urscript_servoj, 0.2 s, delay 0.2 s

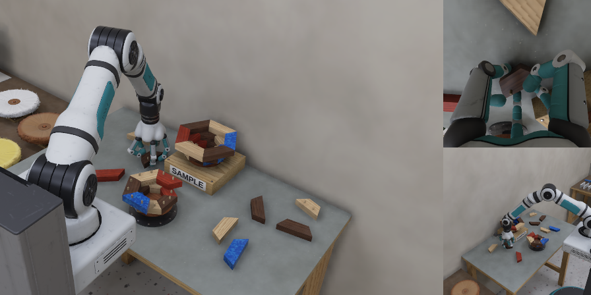R joints -21 56 82 0 42 118, 634 223 20, 0 0 -100, -11 -99 0, 50, tips 0 -31 149, 26 -8 108, 20 27 149, -20 28 149, -25 -9 108. Torso joints 756. Base. Camera -457 -633 1048, 72 38 -58, 52 -85 8
servoj([-0.3705, 0.9766, 1.4345, -0.0034, 0.7275, 2.0552])
rq_move(175)
set_thumb([0.000, -0.031, 0.149])
set_index([0.026, -0.008, 0.108])
set_middle([0.020, 0.027, 0.149])
set_ring([-0.020, 0.028, 0.149])
set_little([-0.025, -0.009, 0.108])
set_torso([0.756])
set_base([0.000, 0.000, 0.0000])

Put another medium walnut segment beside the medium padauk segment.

rq_move(207)
set_thumb([0.000, -0.025, 0.150])
set_middle([0.017, 0.024, 0.149])
set_ring([-0.018, 0.025, 0.149])
set_little([-0.026, -0.009, 0.109])
